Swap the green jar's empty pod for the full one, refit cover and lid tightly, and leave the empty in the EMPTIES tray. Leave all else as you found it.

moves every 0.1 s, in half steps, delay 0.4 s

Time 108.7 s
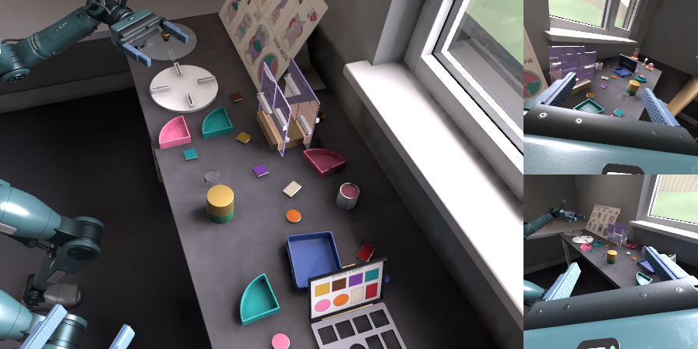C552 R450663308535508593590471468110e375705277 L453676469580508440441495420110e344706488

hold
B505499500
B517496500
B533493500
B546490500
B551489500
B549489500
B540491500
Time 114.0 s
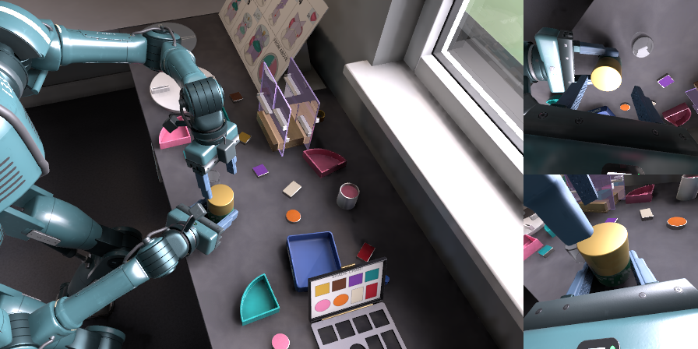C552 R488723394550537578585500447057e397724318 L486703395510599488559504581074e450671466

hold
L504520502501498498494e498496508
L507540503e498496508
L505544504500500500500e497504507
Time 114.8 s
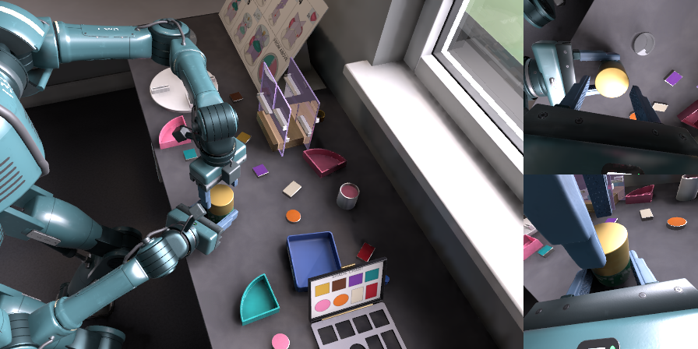C552 R488723394550537578584500446057e397724318 L487708392500600501566499575068e456662460

L500500500500500500460
L500500500500500500460
L500500500500500500460
L500500500500500500460
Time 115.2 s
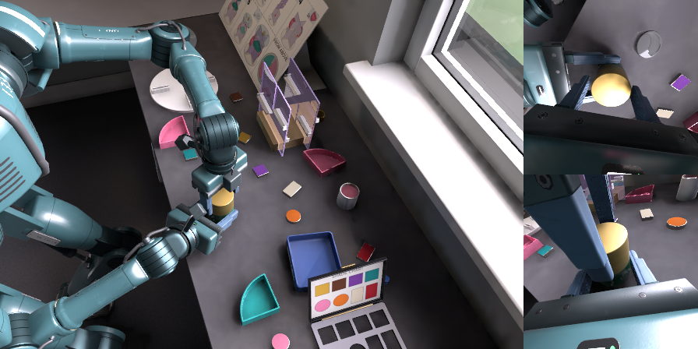C552 R488723394550537578584500446057e397724318 L487713392500600500567500575068e455663460

L500500500500500500490
L500500500500500500490
L500500500500500500490
hold
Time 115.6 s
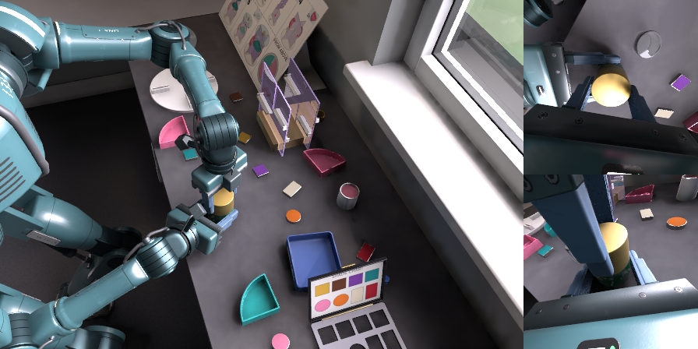C552 R488723394550537578584500446057e397724318 L487713392500600500567500574057e455663460

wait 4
L500500500500456500500
L500500500500412500500
L500500500498392499500
L500498500498392499500
L500498500497392501500
R500500500 L501500498497392501500
L501500498498394499500
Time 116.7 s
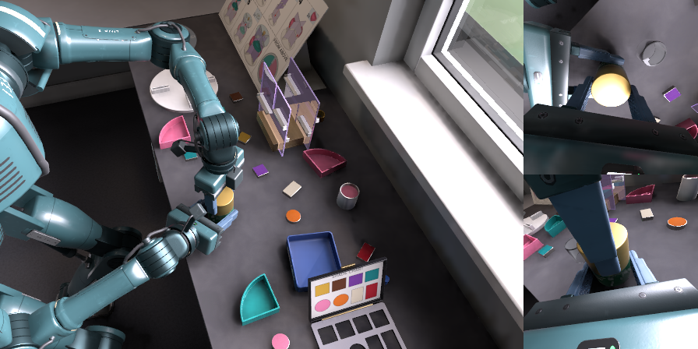C552 R487723394549537579585500447057e397724318 L487713392500600501541499591057e455664460

L501500498498394499500
L501500498498394499500e495520496
L501500498498392499500
L502500496499392497500e498506499
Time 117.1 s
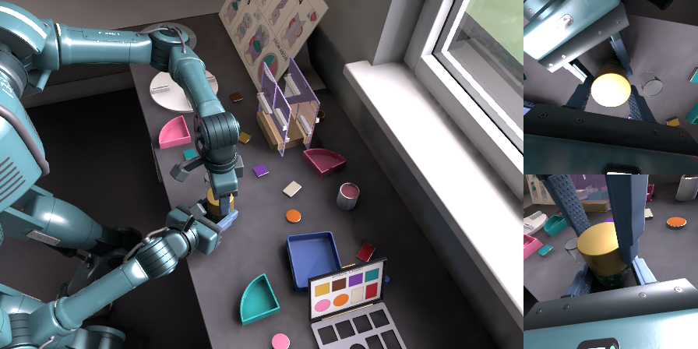C552 R488723394550537578584500446057e397724318 L487713393500600500464499593057e455667460

L502500496499392497500e501494503
L502498496499392497500
L503498499499392497500
L504498497499394497500e499498502
